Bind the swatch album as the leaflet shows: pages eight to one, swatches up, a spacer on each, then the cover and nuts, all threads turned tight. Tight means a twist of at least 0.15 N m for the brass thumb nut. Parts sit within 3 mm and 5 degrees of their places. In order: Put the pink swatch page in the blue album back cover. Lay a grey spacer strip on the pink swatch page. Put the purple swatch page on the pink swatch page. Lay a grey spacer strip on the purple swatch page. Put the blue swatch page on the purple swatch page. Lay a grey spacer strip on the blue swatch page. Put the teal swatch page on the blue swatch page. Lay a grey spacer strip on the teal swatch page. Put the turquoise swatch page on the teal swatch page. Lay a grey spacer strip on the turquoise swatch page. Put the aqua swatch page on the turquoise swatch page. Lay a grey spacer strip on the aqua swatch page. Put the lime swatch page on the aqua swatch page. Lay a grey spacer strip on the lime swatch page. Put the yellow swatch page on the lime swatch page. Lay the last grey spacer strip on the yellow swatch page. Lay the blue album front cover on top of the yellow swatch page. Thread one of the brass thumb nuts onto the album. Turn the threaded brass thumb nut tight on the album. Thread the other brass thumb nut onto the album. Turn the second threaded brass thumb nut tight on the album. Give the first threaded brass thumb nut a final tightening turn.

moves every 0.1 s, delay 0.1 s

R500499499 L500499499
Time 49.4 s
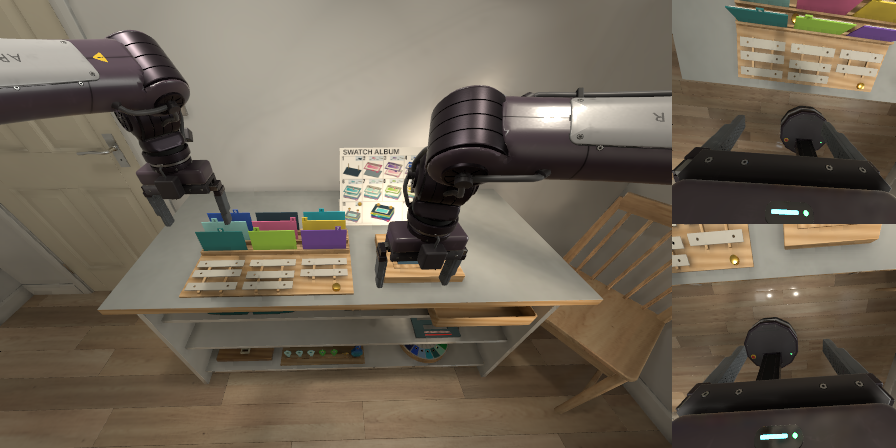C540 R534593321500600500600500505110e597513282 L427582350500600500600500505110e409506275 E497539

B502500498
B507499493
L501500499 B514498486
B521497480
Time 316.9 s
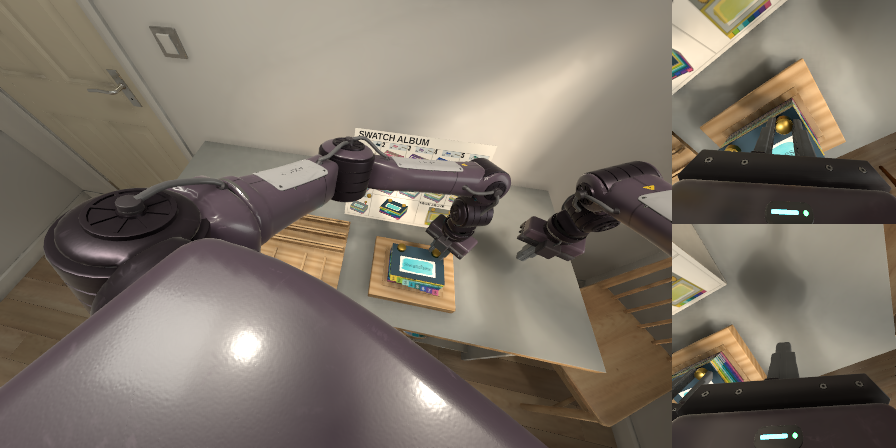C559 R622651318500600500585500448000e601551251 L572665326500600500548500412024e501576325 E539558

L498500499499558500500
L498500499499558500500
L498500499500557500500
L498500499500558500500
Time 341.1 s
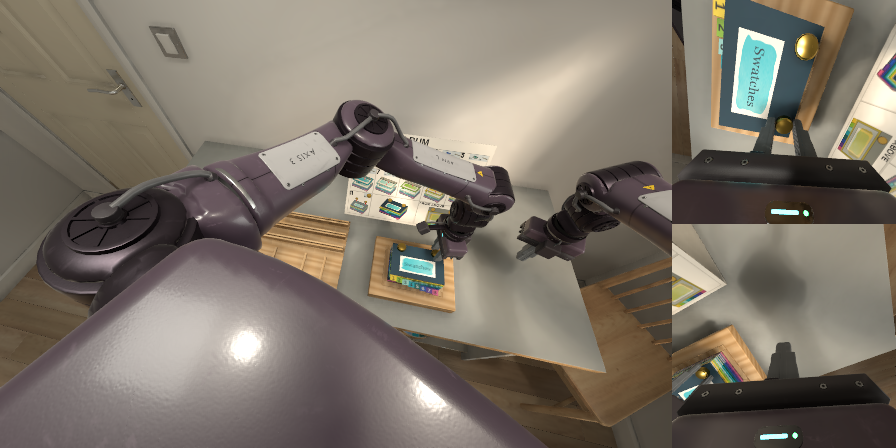C559 R622651318500600500585500448000e601551251 L572665326500600499525501597026e506561326 E539558

L498499500500533500500
hold
hold
L499499499500501500500
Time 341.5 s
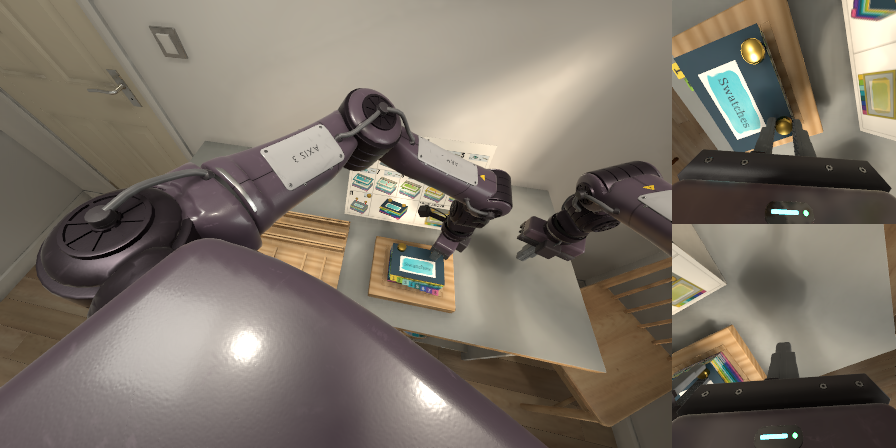C559 R622651318500600500585500448000e601551251 L572665326499600499560501580032e507559326 E539558

hold
L498499499
hold
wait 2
L498491500501500499507
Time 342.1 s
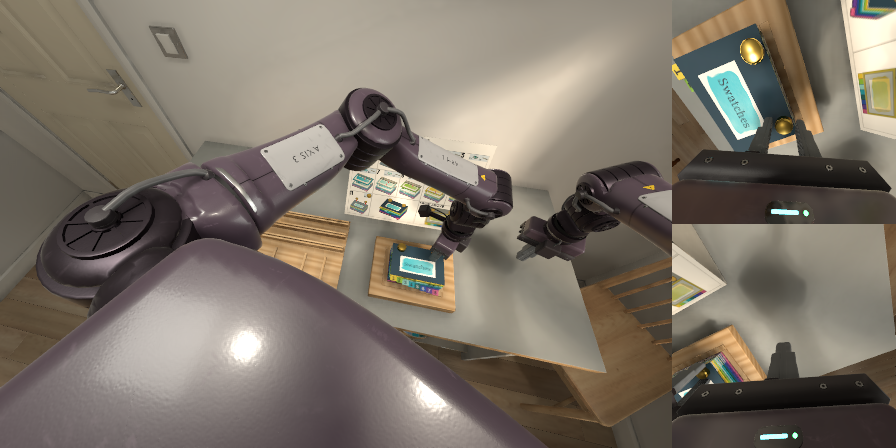C559 R622651318500600500585500448000e601551251 L572665326499600499561501579033e507559326 E539558

L496484500501498499500
L485486502500489500500e488489510
L473492504500480500500e479495517
L465496506500474500500
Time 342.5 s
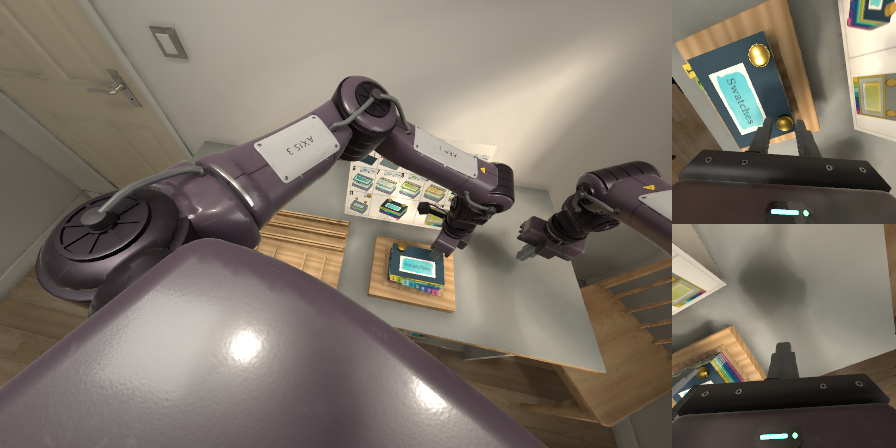C558 R622651318500600500585500448000e601551251 L568660327500600500552500586035e500555331 E539558

L461499507499471500500
L462500507500471500500
L465500506500473500500
L476503503500481500500
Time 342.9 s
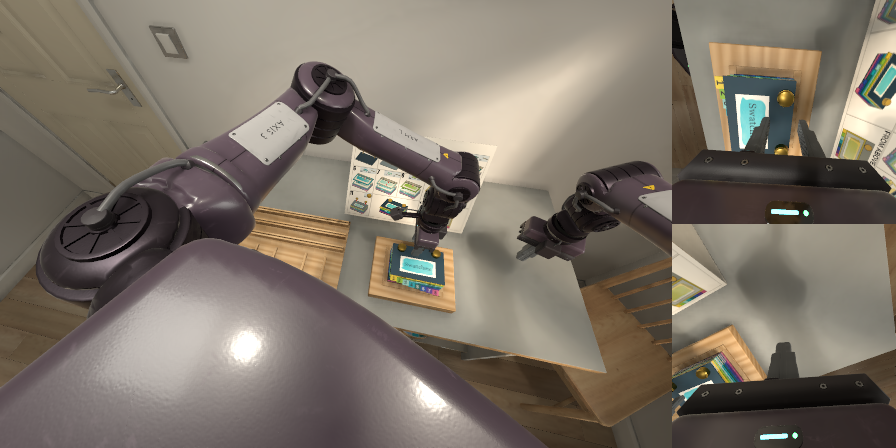C559 R622651318500600500585500448000e601551251 L554660330500600500516500599040e489556338 E539558

R499499498 L487507501500490500500
L495508500
L498507499
L500506499500500500500
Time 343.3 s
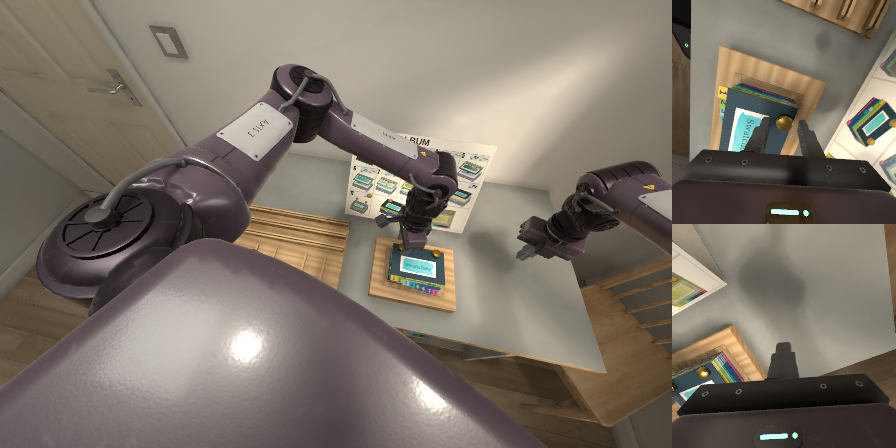C559 R622651318500600500585500448000e601551251 L547663331500600500497500600040e482558340 E539558

L500505499500500500460
L499503499
hold
L499500499
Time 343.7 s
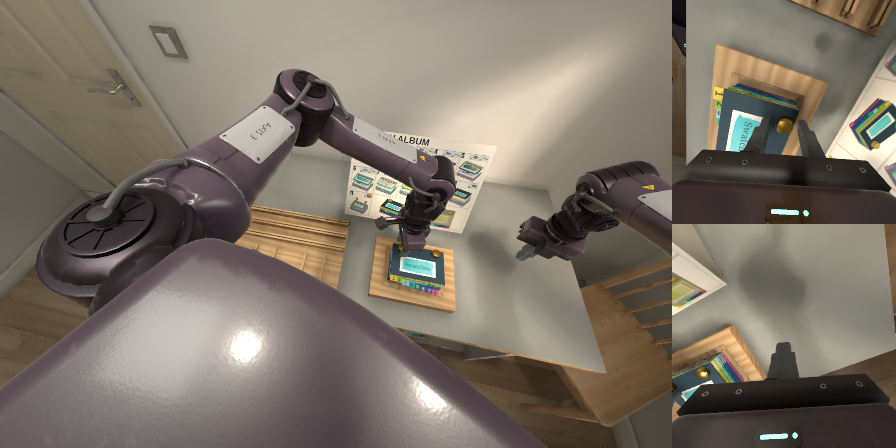C559 R622651318500600500585500448000e601551251 L547665331500600500497500600040e483559340 E539558

hold
hold
hold
hold
L499500499500519500500
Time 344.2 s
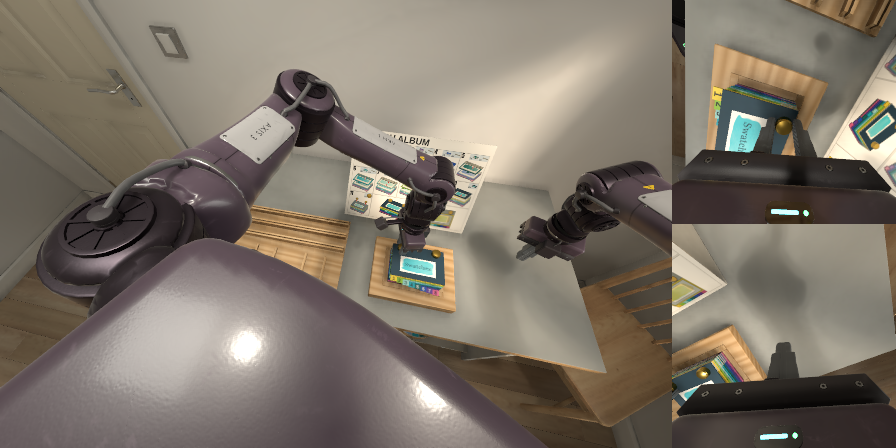C559 R622651318500600500585500448000e601551251 L547665331500600500497500600025e483559340 E539558

L499500499500539500500
L499500498500546500500
L499499498500546500500
L499499498500547500500
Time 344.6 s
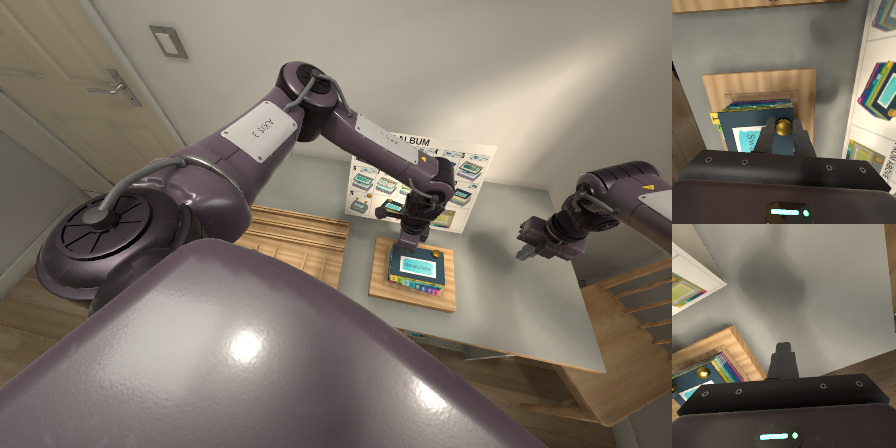C559 R622651318500600500585500448000e601551251 L547665331500600500541500591024e485556340 E539558

L499499499500484500500
hold
L498499500
hold
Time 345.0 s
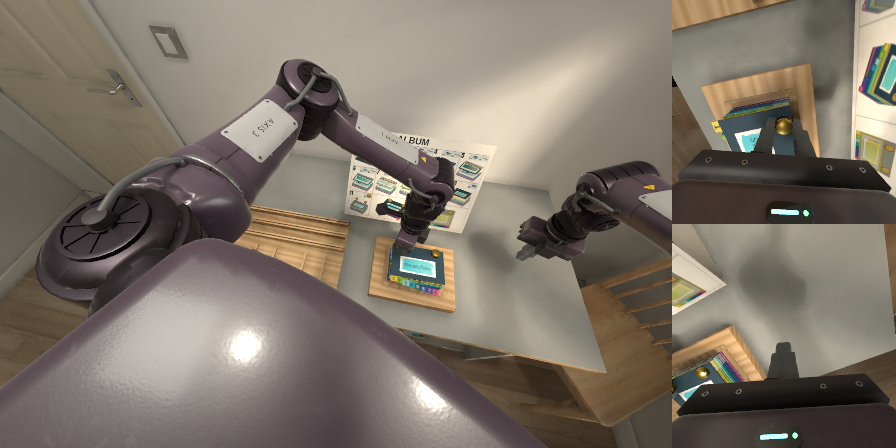C559 R622651318500600500585500448000e601550251 L547665331500600500545500589024e484556340 E539558

hold
L499499499500517500500
L499499499500534500500
L499499499500541500500
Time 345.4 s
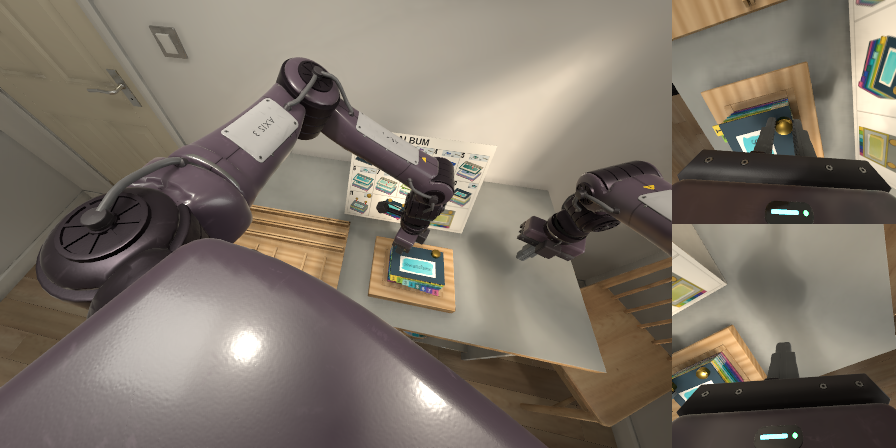C559 R622651318500600500585500448000e601551251 L547665331500600500558500581025e485555340 E539558

L499499498500539500510
L499499498500524500507
L499499498500509500500
hold
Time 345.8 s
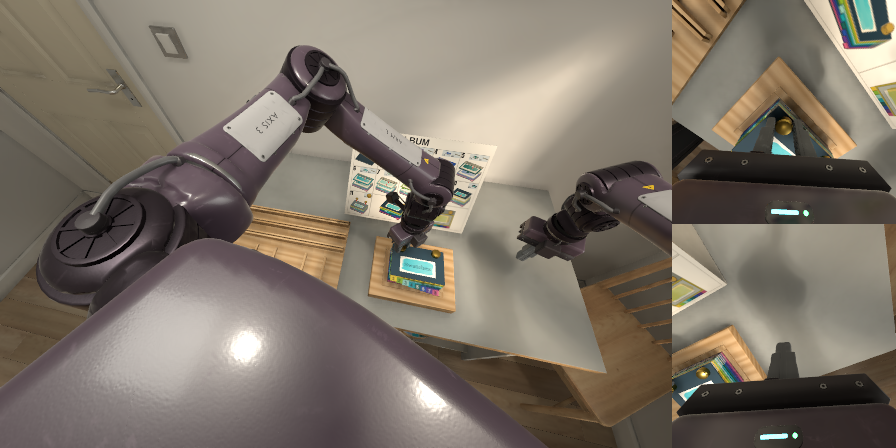C559 R622651318500600500585500448000e601551251 L547665331500600500587500549025e487551339 E539558

hold
hold
hold
hold
hold
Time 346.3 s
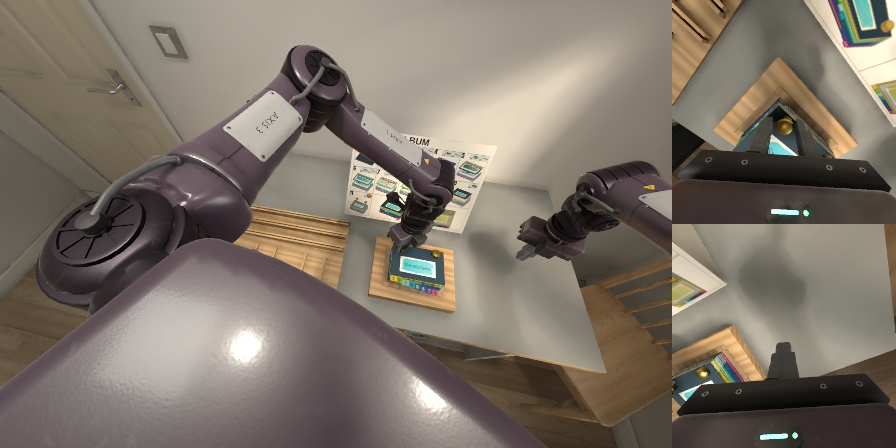C559 R622651318500600500585500448000e601550251 L547665331500600500588500548033e487551339 E539558

hold
hold
hold
L499488499500500500504
L497476499500499500500
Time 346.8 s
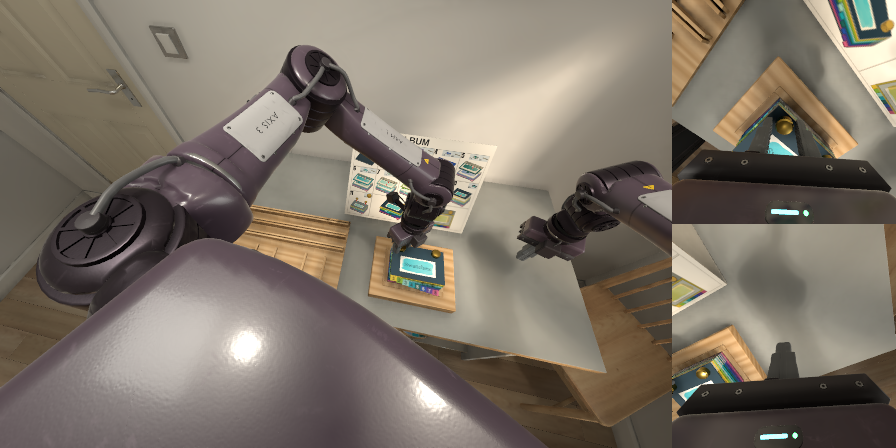C559 R622651318500600500585500448000e601551251 L547665331500600500588500548033e487551339 E539558

L488468498500496500500
L478466496500493500500
L471467496500492500500e473479507
L470472496500491500500
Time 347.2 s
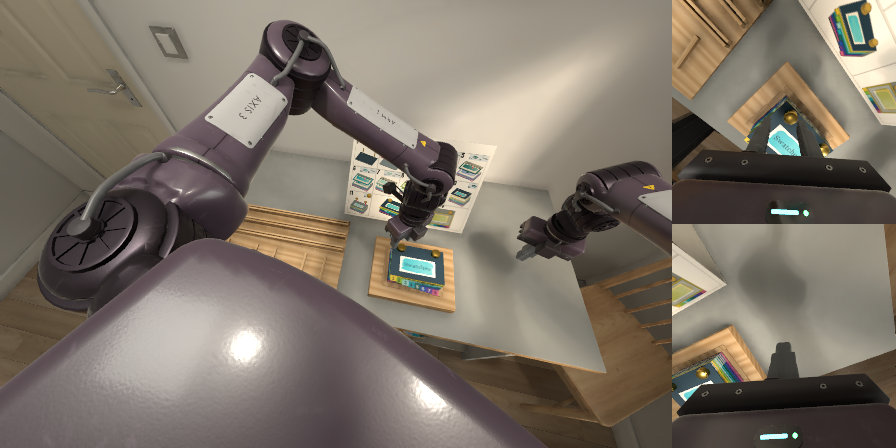C559 R622651318500600500585500448000e601551251 L541651330501600500584499554037e476541343 E539558

L475479497500492500500
L483485497500495501500
L491492498500497501500
hold
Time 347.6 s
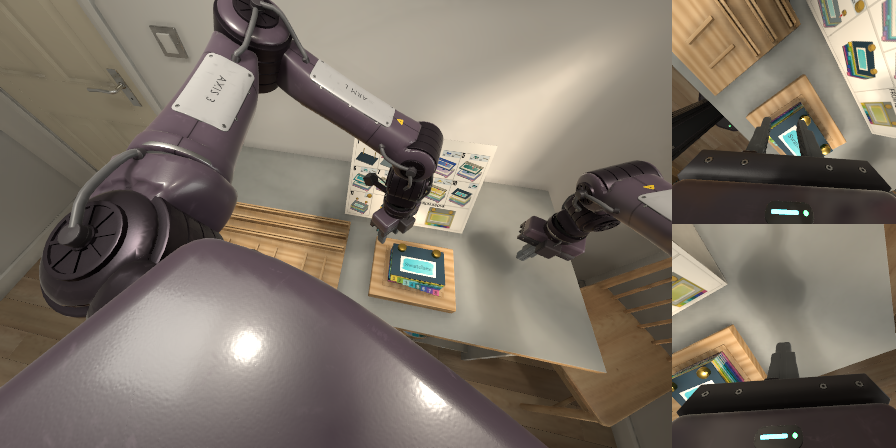C559 R622651318500600500585500448000e601551251 L532643329501600500578499562037e468538344 E539558

L500500499500500500500
hold
hold
hold
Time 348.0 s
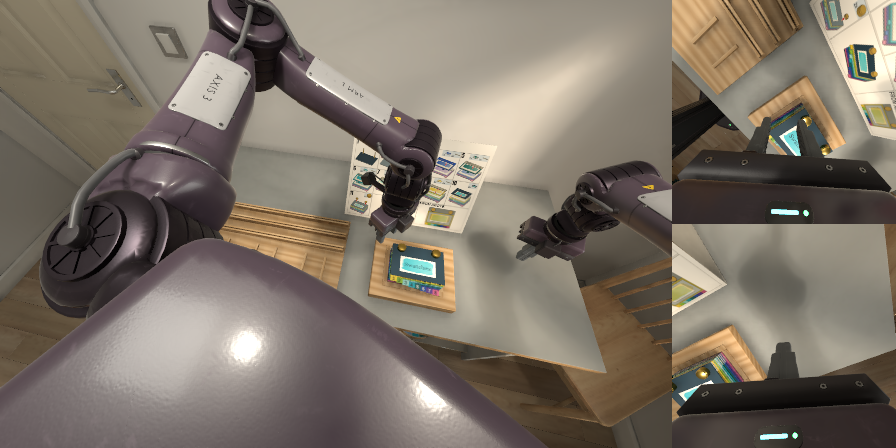C559 R622651318500600500585500448000e601551251 L532643329500600500578499563037e468538344 E539558

L499499499
hold
hold
hold
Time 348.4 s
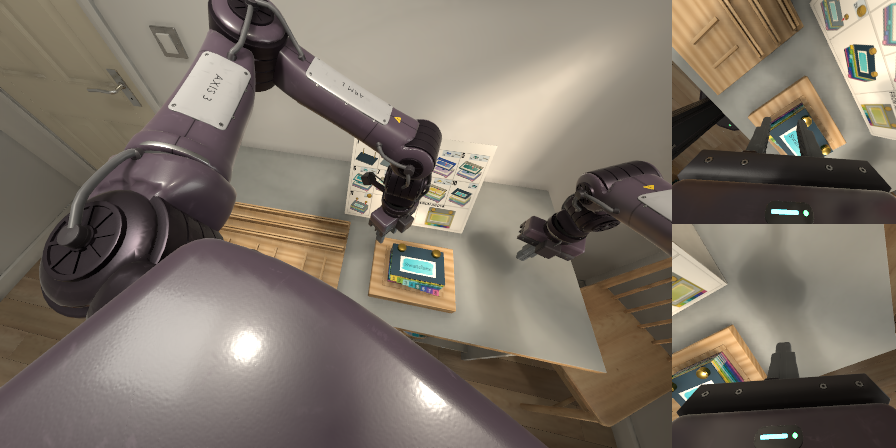C559 R622651318500600500585500448000e601551251 L532643329500600500578499563037e468538344 E539558

hold
hold
hold
hold
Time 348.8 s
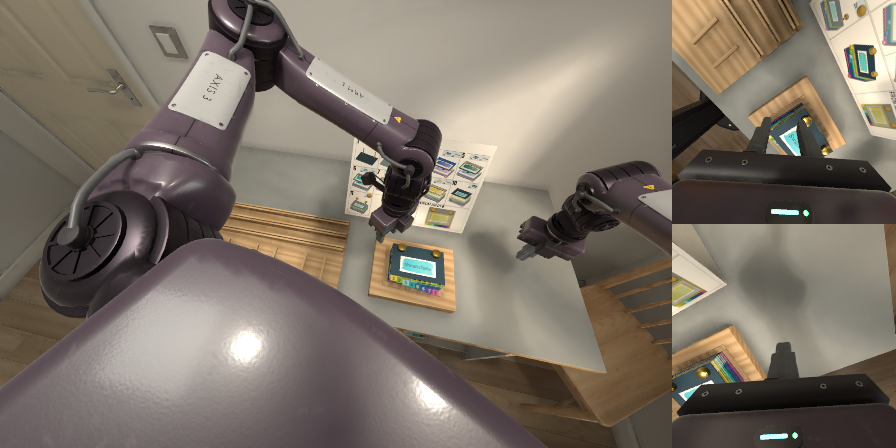C559 R622651318500600500585500448000e601551251 L532643329500600500578499563037e468538344 E539558

done
